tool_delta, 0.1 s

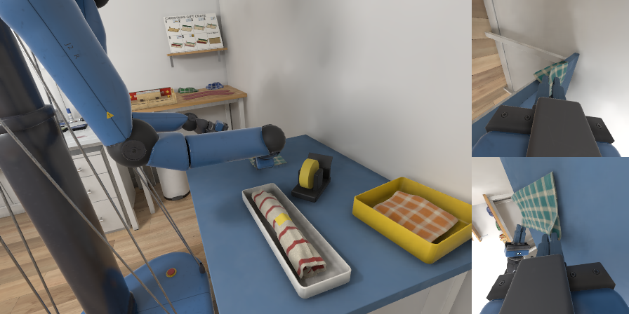R 41 363 738, -11 62 78, 9 79 -61, 6. L -24 375 959, 84 52 14, 51 -85 8, 10. Base. Camera 397, -4 42 91, 100 10 0

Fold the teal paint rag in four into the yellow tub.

R501500488500500500510 L501499489499501499505 B500500500
